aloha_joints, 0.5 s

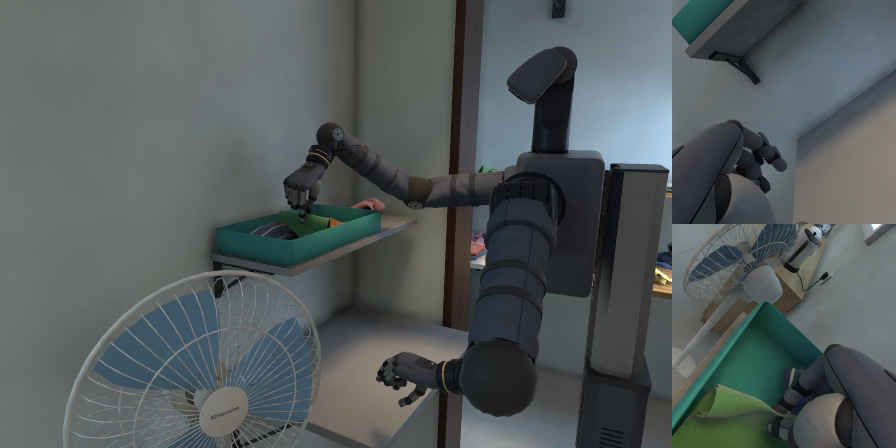R joints 80 1 -47 68 74 -87 -29, 589 94 1189, 12 1 -99, 11 99 2, 0, tips 15 39 125, 17 54 126, 6 45 63, -10 43 56, -22 42 51. L joints -6 64 -75 129 -72 -68 110, 309 208 857, 58 -6 -81, -80 9 -59, 33, tips 15 -13 124, 15 -80 125, 6 -44 74, -10 -40 66, -21 -39 59. Torso joints 764. Base. Camera -13 1108 1419, 44 -87 -21, -89 -45 0
[-0.097, 1.111, -1.302, 2.244, -1.250, -1.188, 1.926, 0.35, 0.015, -0.013, 0.124, 0.015, -0.080, 0.125, 0.006, -0.044, 0.074, -0.010, -0.040, 0.066, -0.021, -0.039, 0.059, 1.398, 0.018, -0.828, 1.179, 1.285, -1.510, -0.499, 0.00, 0.015, 0.039, 0.125, 0.017, 0.054, 0.126, 0.006, 0.045, 0.063, -0.010, 0.043, 0.056, -0.022, 0.042, 0.051, 0.764, 0.000, 0.000, 0.000]

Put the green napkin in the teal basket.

[-0.097, 1.107, -1.303, 2.235, -1.253, -1.186, 1.931, 0.35, 0.015, -0.013, 0.124, 0.015, -0.079, 0.125, 0.006, -0.044, 0.073, -0.010, -0.040, 0.066, -0.022, -0.040, 0.059, 1.457, -0.043, -0.976, 1.065, 1.316, -1.467, -0.501, 0.01, 0.017, 0.055, 0.120, 0.019, 0.039, 0.120, 0.006, 0.045, 0.063, -0.011, 0.042, 0.056, -0.022, 0.042, 0.051, 0.766, 0.000, 0.000, 0.000]
